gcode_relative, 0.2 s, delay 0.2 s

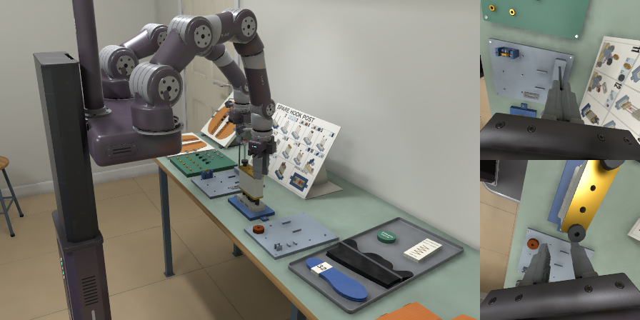R 433 -90 171, 0 1 -100, 85 52 0, 35. L 557 279 159, -5 -1 -100, 100 0 -5, 4. Base. Camera -273 -1250 742, 44 82 -36, 88 -47 1

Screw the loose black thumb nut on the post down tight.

T1 G91 G1 X-8.6 Y11.9 Z0.1 A0.0 B0.0 C0.0 S35.2
T2 G91 G1 X-0.2 Y0.5 Z0.0 A0.0 B0.0 C0.0 S0.0
